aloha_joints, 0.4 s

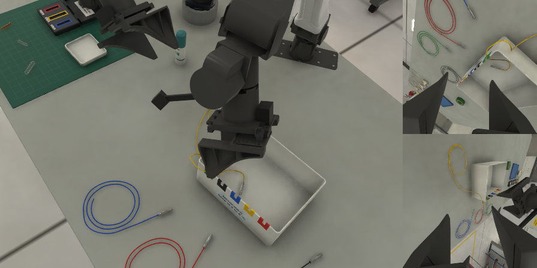R joints 38 -9 121 19 77 65, 321 0 963, 43 63 -65, 17 65 74, 75. L joints 19 27 70 63 113 99, 524 165 939, 42 26 -87, -90 17 -39, 75. Camera 839 180 1498, -54 -8 -84, -26 96 7
[0.335, 0.476, 1.215, 1.101, 1.964, 1.723, 1.00, 0.657, -0.150, 2.106, 0.339, 1.336, 1.137, 1.00]

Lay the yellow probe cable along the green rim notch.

[0.213, 0.467, 1.170, 1.114, 1.865, 1.517, 1.00, 0.657, -0.150, 2.106, 0.339, 1.336, 1.137, 1.00]
